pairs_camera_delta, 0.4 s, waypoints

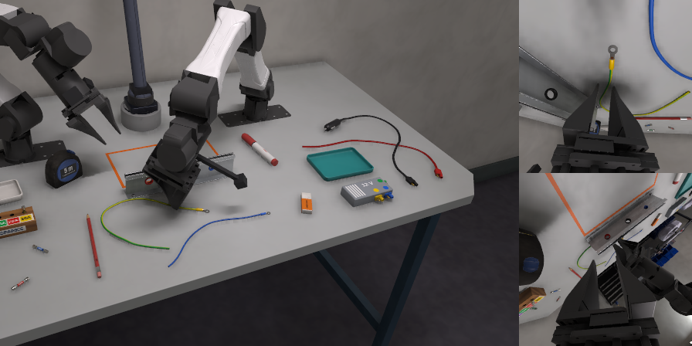R -311 -79 1119, 57 79 23, 80 -60 7, 34. L -168 59 1119, -47 65 59, -20 58 -79, 23. Camera 1533, 11 -81 -58

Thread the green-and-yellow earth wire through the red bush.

R: position x=+0 y=+0 z=+0 rotation rx=+0.0 ry=+0.1 rz=+0.0 | L: position x=-1 y=+3 z=-1 rotation rx=-0.4 ry=-0.3 rz=-0.2 grip=-5
